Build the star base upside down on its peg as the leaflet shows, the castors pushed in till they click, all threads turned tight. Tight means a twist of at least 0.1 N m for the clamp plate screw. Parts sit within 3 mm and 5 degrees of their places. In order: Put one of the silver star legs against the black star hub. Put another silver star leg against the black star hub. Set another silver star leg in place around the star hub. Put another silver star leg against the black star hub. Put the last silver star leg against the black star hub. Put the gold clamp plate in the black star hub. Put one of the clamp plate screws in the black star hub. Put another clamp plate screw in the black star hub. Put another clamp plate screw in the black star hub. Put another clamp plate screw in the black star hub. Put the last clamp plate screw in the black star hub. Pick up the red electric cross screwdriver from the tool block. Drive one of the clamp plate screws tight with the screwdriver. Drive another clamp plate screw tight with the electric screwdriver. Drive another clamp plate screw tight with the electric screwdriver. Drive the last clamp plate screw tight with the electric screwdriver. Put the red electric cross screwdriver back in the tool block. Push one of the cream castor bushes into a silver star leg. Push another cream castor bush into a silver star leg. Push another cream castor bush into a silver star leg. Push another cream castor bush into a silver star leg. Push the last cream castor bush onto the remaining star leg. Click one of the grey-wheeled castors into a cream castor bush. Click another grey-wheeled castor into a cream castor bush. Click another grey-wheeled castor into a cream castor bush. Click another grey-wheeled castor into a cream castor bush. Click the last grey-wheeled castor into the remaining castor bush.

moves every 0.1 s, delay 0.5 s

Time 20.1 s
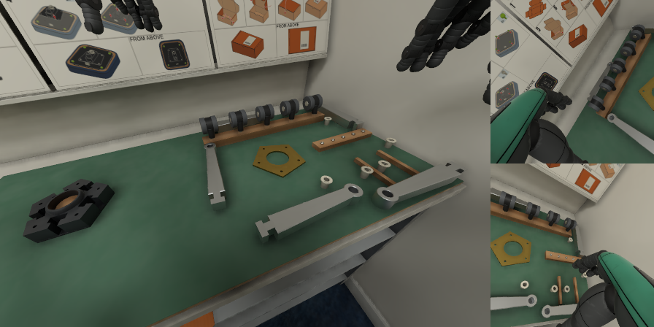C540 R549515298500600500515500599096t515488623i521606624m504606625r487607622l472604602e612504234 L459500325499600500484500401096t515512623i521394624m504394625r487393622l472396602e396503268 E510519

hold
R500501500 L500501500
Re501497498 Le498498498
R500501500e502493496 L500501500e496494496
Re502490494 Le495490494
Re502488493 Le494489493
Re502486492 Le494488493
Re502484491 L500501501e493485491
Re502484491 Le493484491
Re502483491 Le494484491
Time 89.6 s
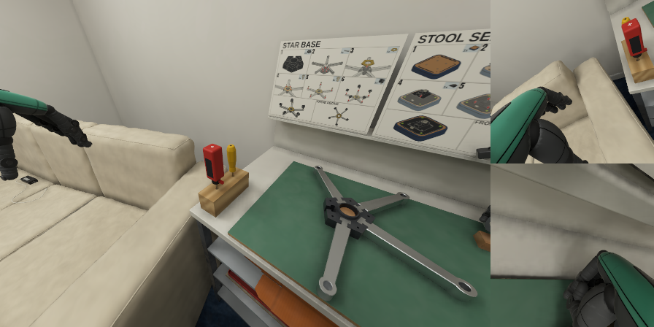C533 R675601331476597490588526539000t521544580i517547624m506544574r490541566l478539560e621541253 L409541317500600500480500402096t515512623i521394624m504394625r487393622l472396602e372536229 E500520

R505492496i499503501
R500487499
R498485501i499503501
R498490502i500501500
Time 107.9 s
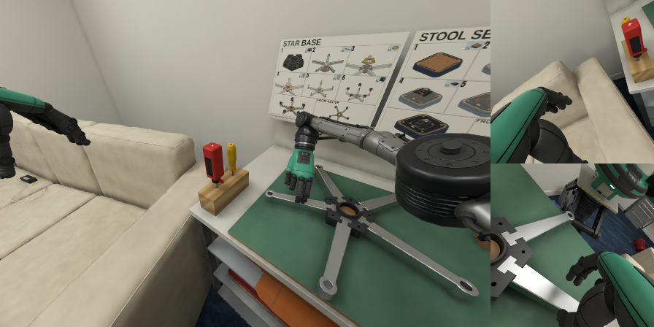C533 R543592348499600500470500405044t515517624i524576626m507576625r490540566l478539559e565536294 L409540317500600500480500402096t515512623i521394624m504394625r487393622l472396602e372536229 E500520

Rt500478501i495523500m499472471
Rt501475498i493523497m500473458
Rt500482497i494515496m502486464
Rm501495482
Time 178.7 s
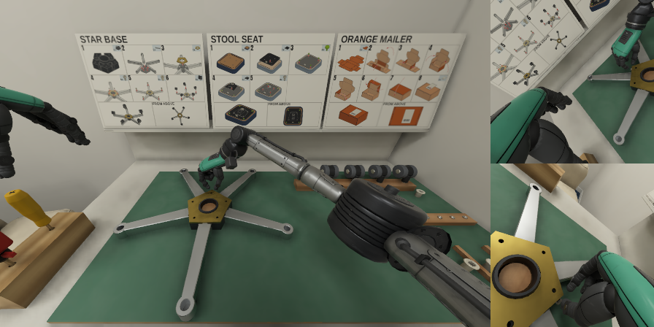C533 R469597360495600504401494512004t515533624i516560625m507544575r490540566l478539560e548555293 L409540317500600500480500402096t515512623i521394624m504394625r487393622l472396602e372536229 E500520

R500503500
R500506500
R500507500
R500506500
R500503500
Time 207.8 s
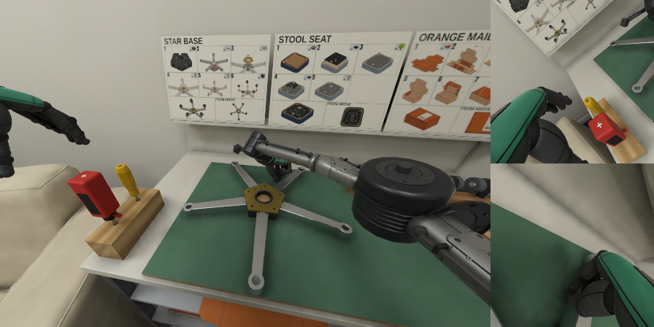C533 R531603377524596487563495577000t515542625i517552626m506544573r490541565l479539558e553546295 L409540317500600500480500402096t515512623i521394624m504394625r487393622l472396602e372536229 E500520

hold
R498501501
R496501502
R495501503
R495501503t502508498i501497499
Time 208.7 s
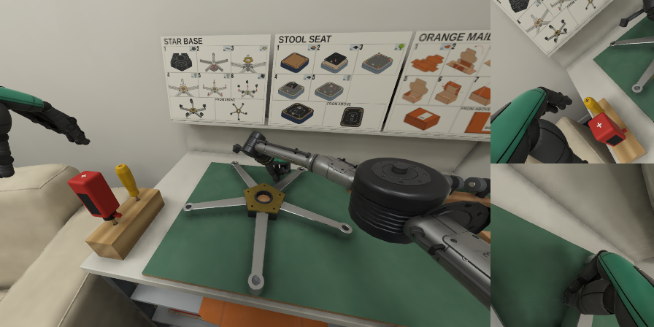C533 R530603377524596487563495577000t513542625i517550625m506544570r490540563l479539557e551546295 L409540317500600500480500402096t515512623i521394624m504394625r487393622l472396602e372536229 E500520

Rm500500502
Rl501500501
hold
hold
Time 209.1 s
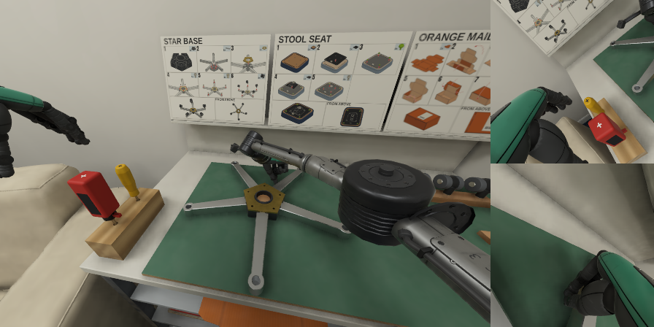C533 R528603379524596486563495577000t512540625i517550625m506544571r490540563l479539557e547546294 L409540317500600500480500402096t515512623i521394624m504394625r487393622l472396602e372536229 E500520

hold
R500496500
R500492500t502497500i499508502
R502489500t502485500i498519502
R503487500t502478499i498525501e506499501
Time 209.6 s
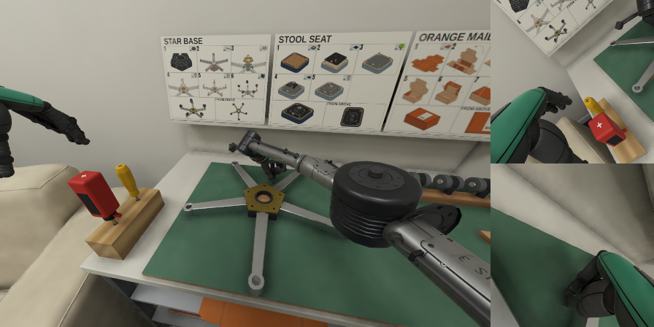C533 R526603379524596487563495578000t512539625i517550625m506544574r490540566l479539559e544547294 L409540317500600500480500402096t515512623i521394624m504394625r487393622l472396602e372536229 E500520

R503487500t501480499i499522499e506499500
R504488499
R504487499
R504489499t501499500i500501499
R502493499
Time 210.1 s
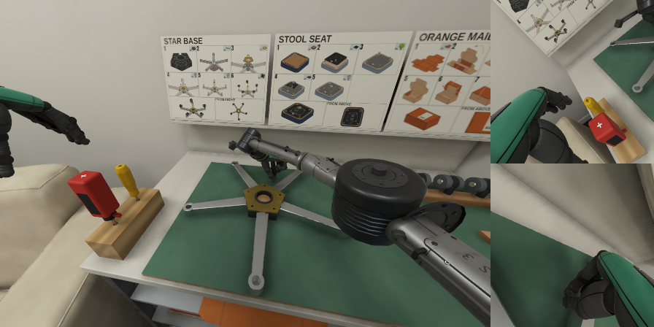C533 R527601379524596487563495577000t514536625i516556627m506544574r490540566l479539559e545545294 L409540317500600500480500402096t515512623i521394624m504394625r487393622l472396602e372536229 E500520

hold
hold
hold
hold
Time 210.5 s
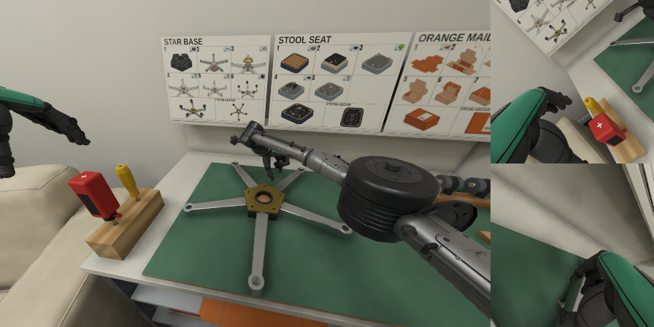C533 R528596379524596487563495577029t515517624i515577626m506544574r490540566l479539559e548544294 L409540317500600500480500402096t515512623i521394624m504394625r487393622l472396602e372536229 E500520

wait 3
R502504497499504499500t500506500i500496500
R504507495499507499500t500512500i500490500
R505508495499508499500t500512500i500489500
R505508496498507499500t500503500i500495500
R503509496499505499500t500502500i500498500m500500499r500500499l500500499
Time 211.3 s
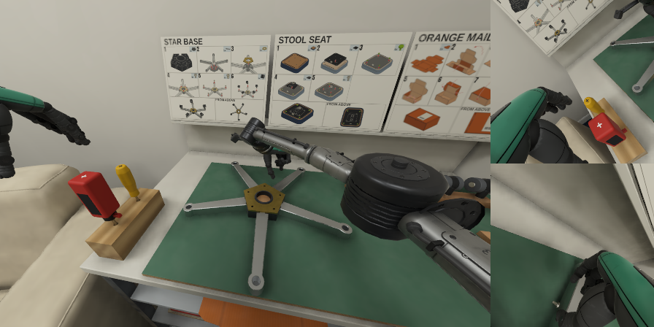C533 R529594379524596487563495577029t515517624i515577625m506544574r490540566l479539559e549544294 L409540317500600500480500402096t515512623i521394624m504394625r487393622l472396602e372536229 E500520

R501509497m500500501r499500500l500500501
R502509498500501499500t500501500
R502508499t500502500i500498500m500500499r500500499l500500499
R501507499t500502500i500497500m499500500r500500501l500499500
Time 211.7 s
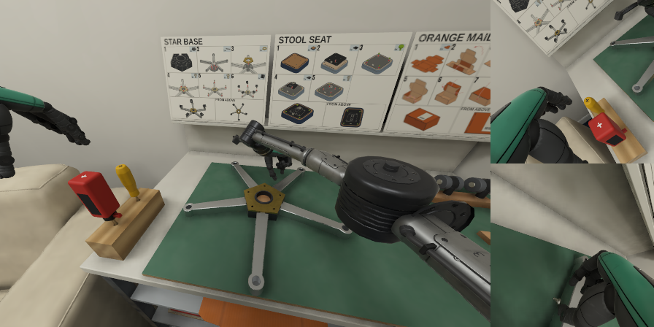C533 R530596378524596483569495572015t515526624i515569625m506544574r490540566l479539559e546545294 L409540317500600500480500402096t515512623i521394624m504394625r487393622l472396602e372536229 E500520

R501506499t500503499i500498499m500500499r500500499l500500499
R501505499t499501500i499499500m500500501r500500501l500500501
R501504499t500502500i500499500
Rt500502500i500499500m500500499r500500499l500500499
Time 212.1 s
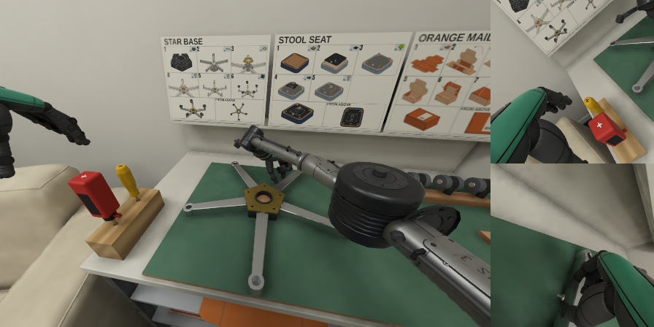C533 R531600376524595481572495569013t516527624i515567625m507543574r490540566l479539560e544547294 L409540317500600500480500402096t515512623i521394624m504394625r487393622l472396602e372536229 E500520

Ri500498500m500500497r500500498
Rr500500497l501500498
Rm500500498l501501498
Rt500502500m500500503r500500502l500500502
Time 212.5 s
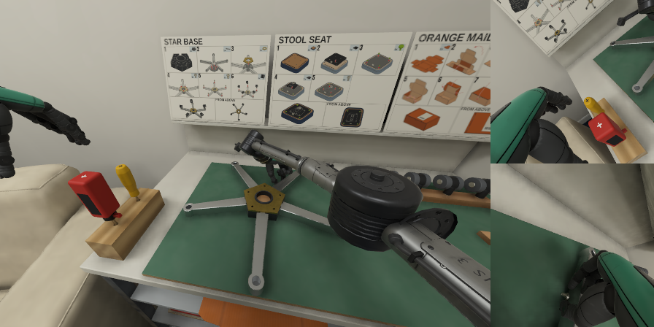C533 R532603376525595481572495569009t516530624i515565625m506543574r490540565l479539559e544549294 L409540317500600500480500402096t515512623i521394624m504394625r487393622l472396602e372536229 E500520

Rt500504500i500496500l500500502
hold
Rt500505500
R502501500t500506500i501496501
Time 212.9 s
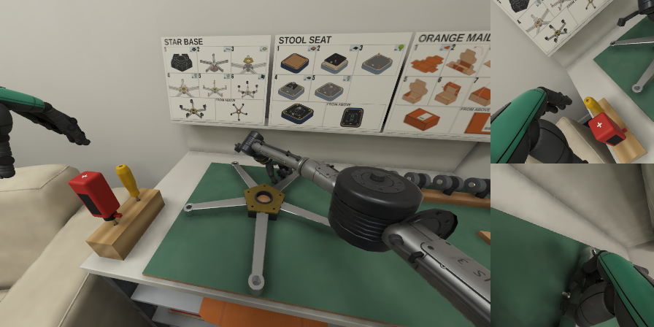C533 R532604376525595481572495569007t515531624i515563625m507543571r490540564l479539558e544549294 L409540317500600500480500402096t515512623i521394624m504394625r487393622l472396602e372536229 E500520

Rt500506500i500496501
Rt500507499i501495500
Rt500508499i501495499
Rt500509499i500499499
Rt500506498i500496499m500500499
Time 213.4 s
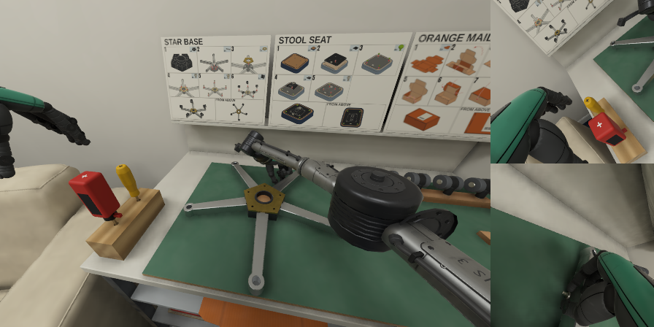C533 R532603376524595481572495569004t515532625i516560625m507543574r490540566l479539559e544549294 L409540317500600500480500402096t515512623i521394624m504394625r487393622l472396602e372536229 E500520

Rt500507497i500495498m500500497r500500498l500500498
Rt500506498i501493499r500500497
Rm500500497l501500497
Rt500505499i501496499m500500497r500500497
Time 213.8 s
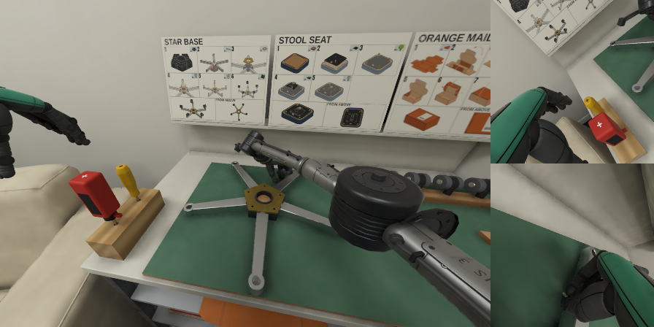C533 R532603376524595481572495569000t515535625i516555626m507543574r490540566l479539559e545549294 L409540317500600500480500402096t515512623i521394624m504394625r487393622l472396602e372536229 E500520

Rr500501498l500501498
hold
hold
hold
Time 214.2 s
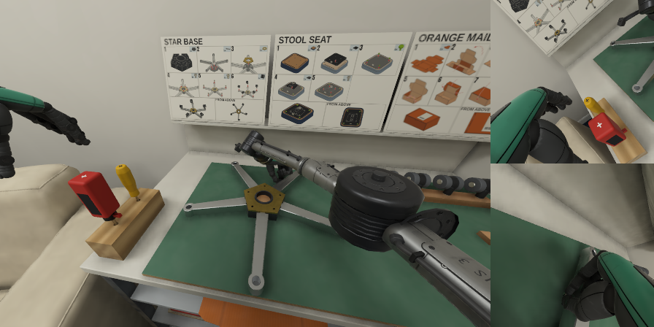C533 R532604376524595481572495569000t515538624i516553625m507543572r490540564l478539558e545549294 L409540317500600500480500402096t515512623i521394624m504394625r487393622l472396602e372536229 E500520

R504501499500501500500 B500500503
R510501498 B500500507
R515501496500502500500 B500500511
R519501495499503500500 B500500514
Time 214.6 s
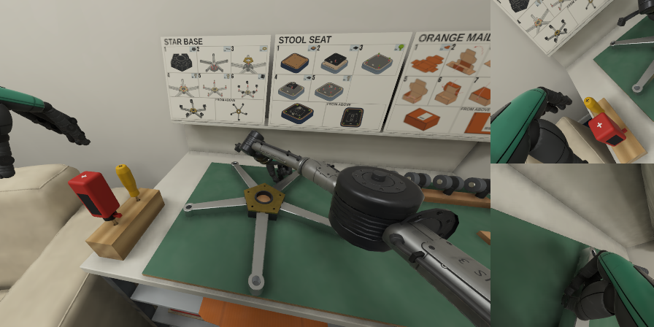C533 R532603376525595481572495569000t516539625i517553625m507543569r490541561l478540555e545549294 L409540317500600500480500402096t515512623i521394624m504394625r487393622l472396602e372536229 E500520

R522501495499504500500 B500500517
R525501494500504500500 B500500519
R525501493500504500500e527497500 B500500520
R524501493500504500500e523496499 B500500519
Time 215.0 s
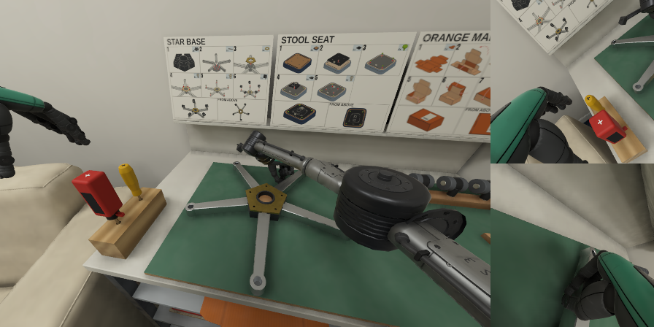C533 R534603376524595481573495568000t516539625i517553625m507543569r490541561l478540555e547549294 L409540317500600500480500402096t515512623i521394624m504394625r487393622l472396602e372536229 E500520

R521501493499504500500 B500500517
R517500494499503500500 B500500514
R512501496 B500500510
R507501498500501500500 B500500506
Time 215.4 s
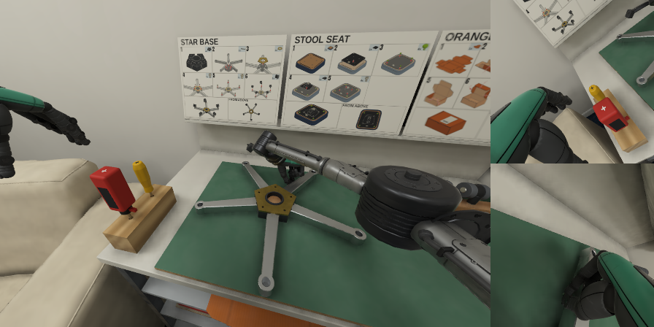C533 R543603374523595480577495564000t516539625i517553625m507543569r490541561l478540555e557549294 L409540317501600500480500402096t515512623i521394624m504394625r487393622l472396602e372536230 E500520

hold
hold
R500500500
R498500502
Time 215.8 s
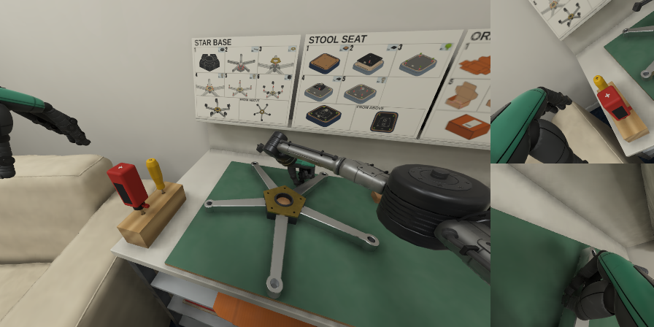C533 R551604371522595478580495560000t516539624i517553625m507543569r490541561l478540555e565548294 L409540317500600500480500402096t515512623i521394624m504394625r487393622l472396602e372536229 E500520

R497500503
R496499504
R496499504t500503499i500497499m500500499r500500499
R495499504
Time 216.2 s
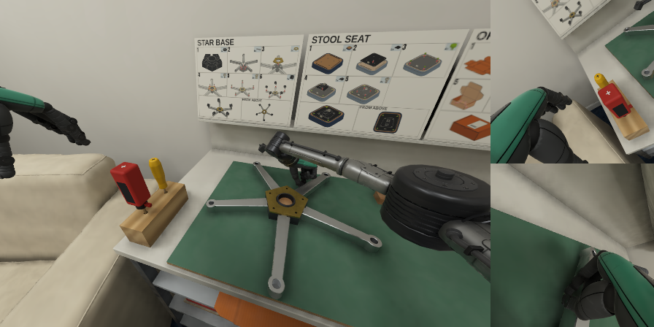C533 R552604371522595478580495560000t516539624i517553625m507543569r490541561l478540555e566548294 L409540317500600500480500402096t515512623i521394624m504394625r487393622l472396602e372536229 E500520

R495499504
R496499504
R496499503
hold
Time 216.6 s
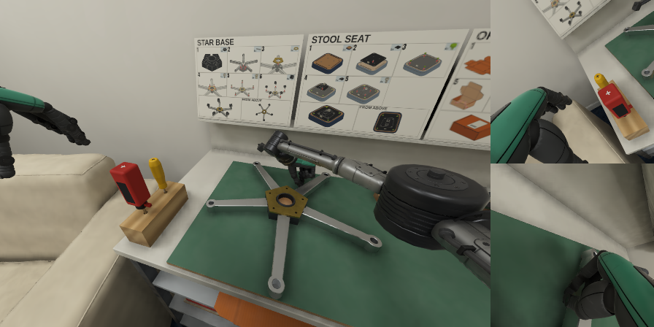C533 R551604372522595478580495559000t515541624i517551625m507543569r490541561l478540555e564548294 L409540317500600500480500402096t515512623i521394624m504394625r487393622l472396602e372536229 E500520

hold
R500500500
hold
R500499500t501503499i500497499
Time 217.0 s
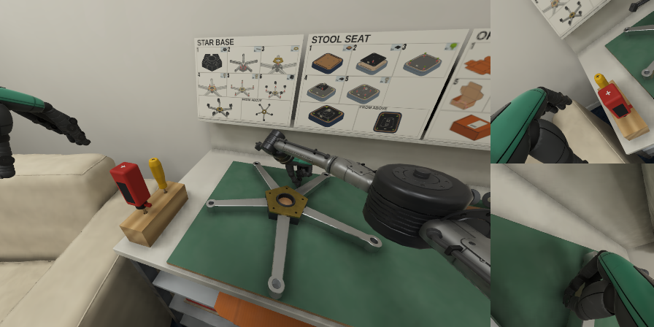C533 R549603374522595478580495559000t514540624i517552625m507543568r490541561l478540555e559548294 L409540317500600500480500402096t515512623i521394624m504394625r487393622l472396602e372536229 E500520

R500496500t501497500i500504500m500500501r500500501l501500501
R500492500t501485501i499516501m500500504r500500502l501499502
R501490500t501478500i499524500m500500506r500500504l501499504
R501489500t500480500i499521500m500500502l500499503
R502488499m500500502
R503488499r500500502l500500501
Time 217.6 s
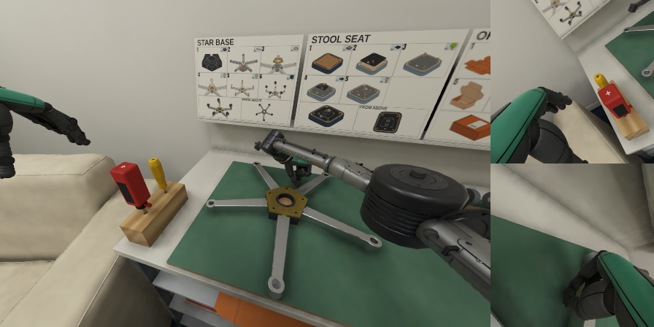C533 R549603374522595478580495560000t514540624i517552625m507543568r490541561l478540555e558548294 L409540317500600500480500402096t515512623i521394624m504394625r487393622l472396602e372536229 E500520

R503489500
R502490500
hold
R501498499
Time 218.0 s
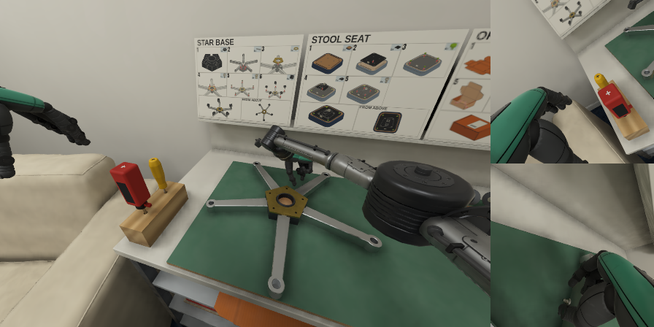C533 R549599374522595478580495560021t515522625i516572625m507543573r490541564l479539559e559546294 L409540317500600500480500402096t515512623i521394624m504394625r487393622l472396602e372536229 E500520

hold
hold
hold
Rt500497501i499505501
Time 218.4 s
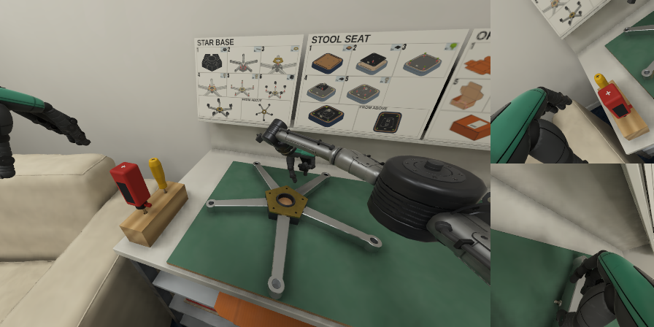C533 R550595374522595478580495560028t515517624i515577625m507543574r490541566l479539560e560544294 L409540317500600500480500402096t515512623i521394624m504394625r487393622l472396602e372536229 E500520

Rt500488501i499514501
R500499500t500479500i500523500
Rt500476498i500523497
Rt500482498i501515497
Rt500490498
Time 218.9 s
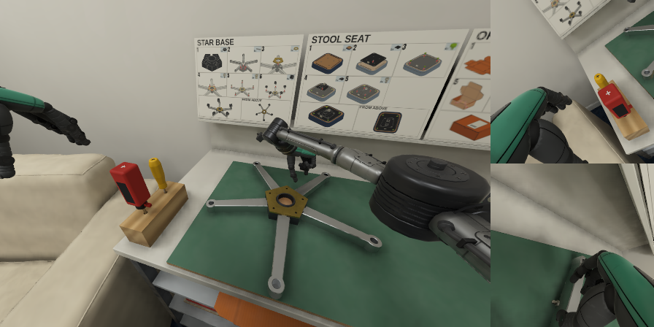C533 R550594374522595478580495560028t515517624i515577625m507543574r490541566l479539560e561544294 L409540317500600500480500402096t515512623i521394624m504394625r487393622l472396602e372536229 E500520

hold
hold
Rt500506501i500494501
R501500499499500500500t500512502i499487502
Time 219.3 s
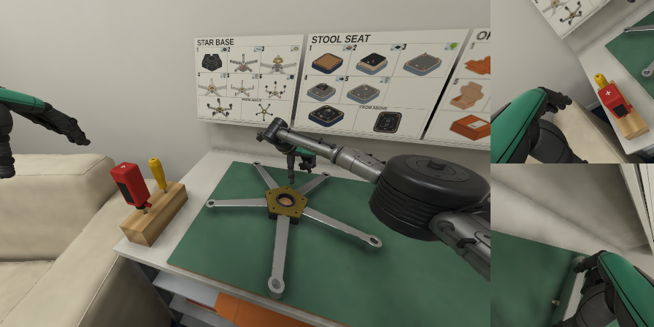C533 R550594374522595478580495560063t515494624i515601625m507543574r490541566l479539560e561544294 L409540317500600500480500402096t515512623i521394624m504394625r487393622l472396602e372536229 E500520

R501500498499500499500t500515501i499483497
R501501498499501499500t500513495i500485492
Rt500510492i501488486
R501500499499500499500t501511484i502489486
R501500498499500499500t501510486i501490491
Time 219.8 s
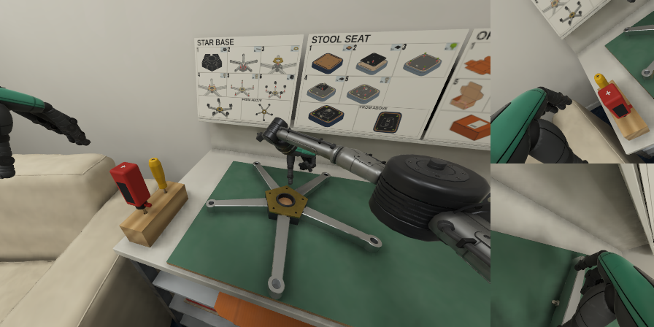C533 R550594374522595478580495560066t515491624i515602624m507543574r490541566l479539560e561544294 L409540317500600500480500402096t515512623i521394624m504394625r487393622l472396602e372536229 E500520

R501500498499501499500t501512490i501490496
R501500498498501499500t501511496i501491499
R501500498t501510499i501492500
Rt501509500
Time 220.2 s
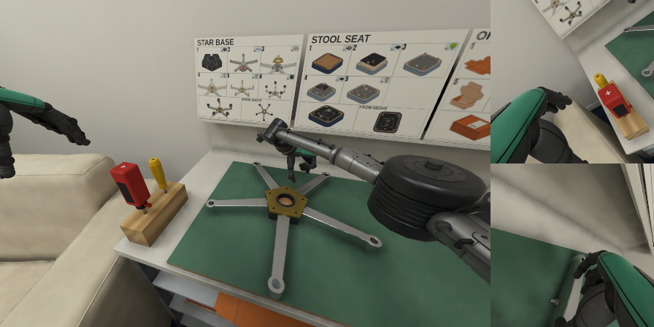C533 R551595374523594477581495559039t515508619i515581614m507543574r490541566l479539560e560544294 L409540317500600500480500402096t515512623i521394624m504394625r487393622l472396602e372536229 E500520

R501500499499500499500t501506500i501495500
R502500498t500504500
R501500498498501499500t499496499i500497499r500500499
R501500498t499497499i500497499m500500498r500500497l500500498
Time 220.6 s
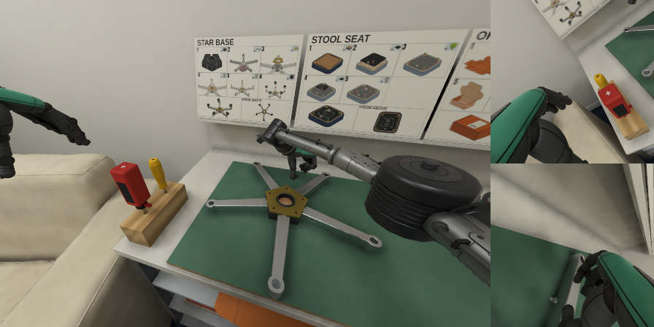C533 R551595373524593474581495558019t517522607i517569608m507543574r490541566l479539560e559544295 L409540317500600500480500402096t515512623i521394624m504394625r487393622l472396602e372536229 E500520

R500501498499500499500t501501500i499500500m500500501r500499500l501500500
R502500499499500499500t500501500i500499500m499500500l501500500
R501500499t500502499i500499499m500500499r500500499l500500499
R501500498499501500500t500501500i500501500m500500501r500500501l500500501
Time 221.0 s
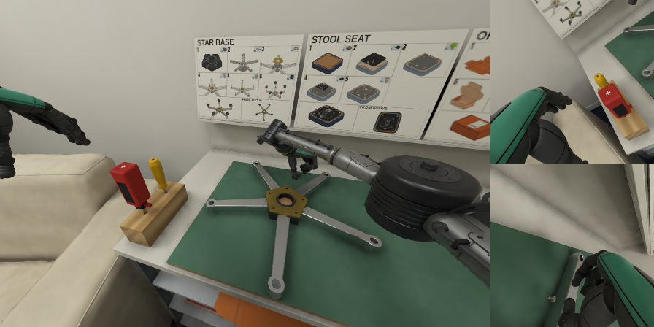C533 R552595372525593473581495558009t517530607i518563608m507543574r490541566l479539560e559545295 L409540317500600500480500402096t515512623i521394624m504394625r487393622l472396602e372536229 E500520

R501501498t501502500
R501504499499500499500l500500501
R501507499t500501500
R501509499
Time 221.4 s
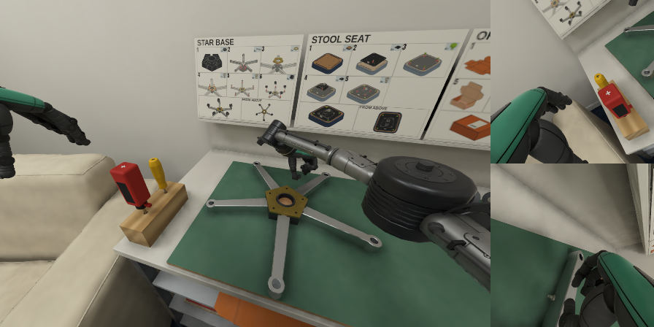C533 R552595371526592471581495558009t517529607i518562608m506543574r490540566l479539559e558545295 L409540317500600500480500402096t515512623i521394624m504394625r487393622l472396602e372536229 E500520

R501509499
R501509498
R501509499
R501509499
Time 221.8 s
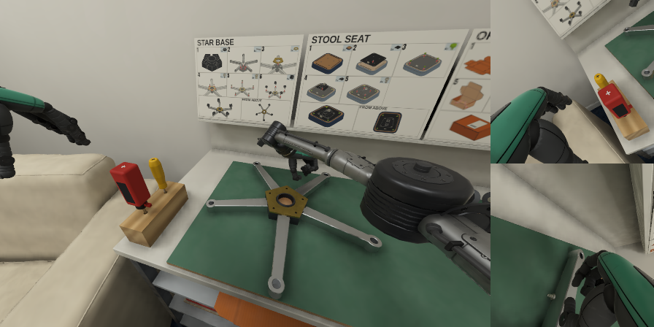C533 R552597371527591469582495558008t518530606i518563608m507543574r490540566l479539560e558545295 L409540317500600500480500402096t515512623i521394624m504394625r487393622l472396602e372536229 E500520

R500509499
R501509499
R501508499
R501504499
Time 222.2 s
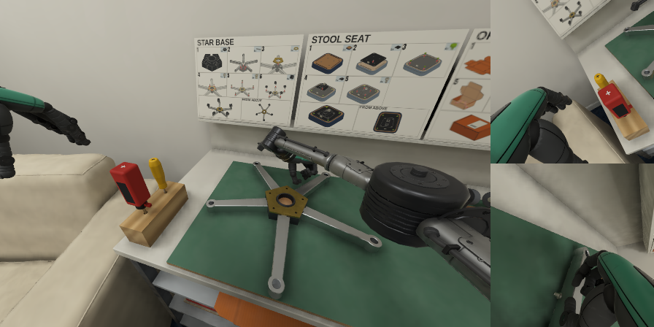C533 R553601370527591469582495558008t517531606i518563608m507543575r490540566l479539560e558547294 L409540317500600500480500402096t515512623i521394624m504394625r487393622l472396602e372536229 E500520

hold
hold
R500504498
R501508497
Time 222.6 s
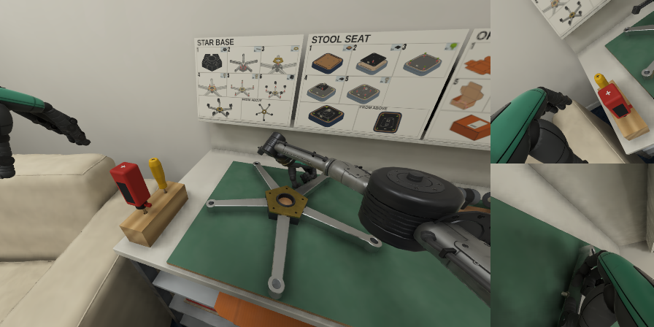C533 R553605370527591469582495558008t517531606i518563608m507543575r490540566l479539560e558549294 L409540317500600500480500402096t515512623i521394624m504394625r487393622l472396602e372536229 E500520

R502509498
R501509498
R501509498m499501500
hold
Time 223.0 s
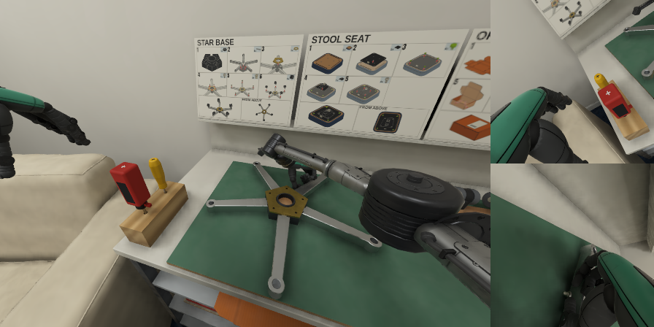C533 R553605370527591470582495558008t517531606i518563608m507543575r490540566l479539560e558550294 L409540317500600500480500402096t515512623i521394624m504394625r487393622l472396602e372536229 E500520

hold
hold
R502503499
R501499500
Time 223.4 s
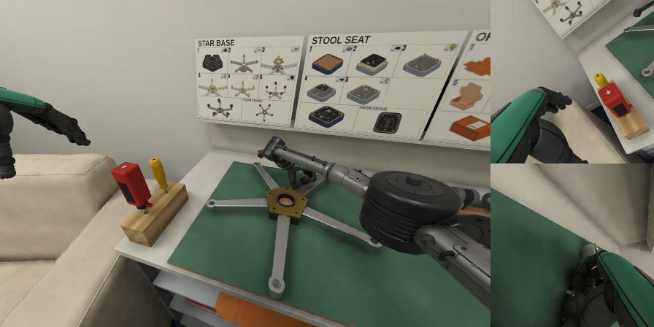C533 R553607370528591470581494558008t517531606i518563608m507544575r490540566l479539560e559551294 L409540317501600500480500402096t515512623i521394624m504394625r487393622l472396602e372536229 E500520

R501498500
Rm501500500
hold
hold
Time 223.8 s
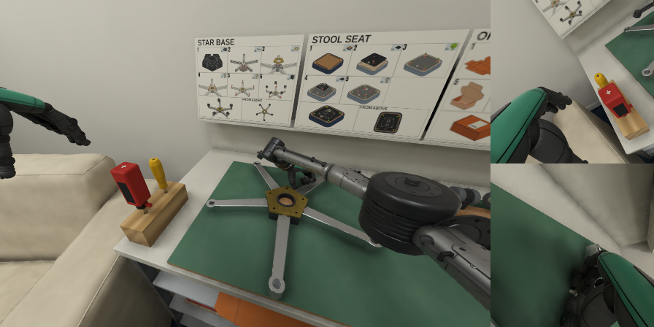C533 R553608370528591470581494558008t517531606i518563608m506544575r490540566l479539560e558551294 L409540317500600500480500402096t515512623i521394624m504394625r487393622l472396602e372536229 E500520

R501499498m500499500
hold
R502501498
R501503498m500500499
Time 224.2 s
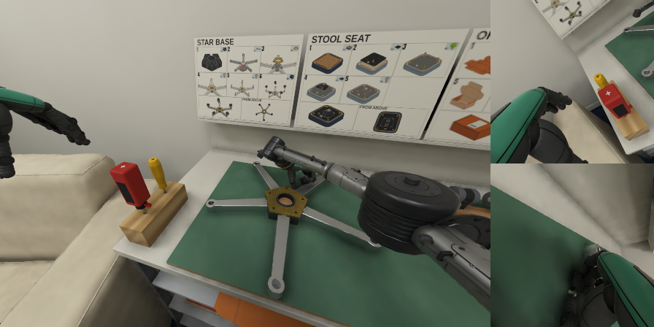C533 R553607370527591469581495558008t517531606i518563608m506544574r490540566l479539560e558551294 L409540317500600500480500402096t515512623i521394624m504394625r487393622l472396602e372536229 E500520

hold
hold
R500502500
R499501502
R498502502
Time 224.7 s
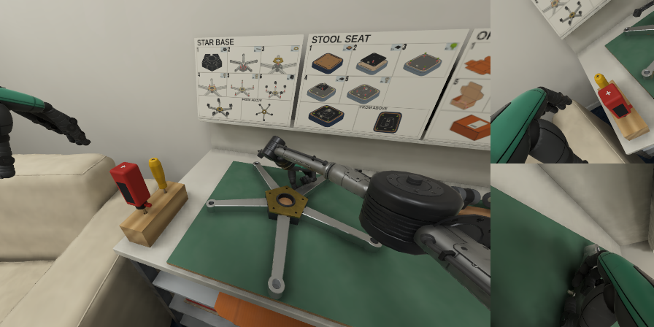C533 R553607369527591470581495558008t517531606i518563608m506543574r490540566l479539560e559551294 L409540317500600500480500402096t515512623i521394624m504394625r487393622l472396602e372536229 E500520

R498502502
Rm500500501
hold
R500501500
hold
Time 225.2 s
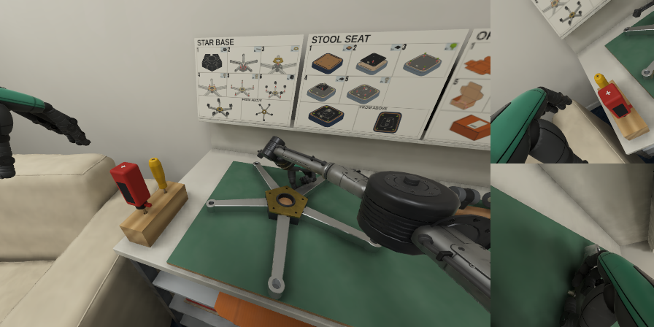C533 R553608370527591469581495558008t517531606i518563608m506543574r490540566l479539560e557551294 L409540317500600500480500402096t515512623i521394624m504394625r487393622l472396602e372536229 E500520

Rt502500500
R500500500498499498500t502500501
R500499500495497497500i500499500
R500499500493497496500
R501499500494497495500t501499501
